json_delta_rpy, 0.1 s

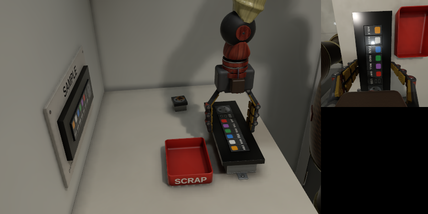R 419 204 54, 1 0 -100, 91 41 1, 101. Camera 301 942 544, 35 -79 -50, -92 -38 -5

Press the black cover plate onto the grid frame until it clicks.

{"arm": {"grip": 0.87}}
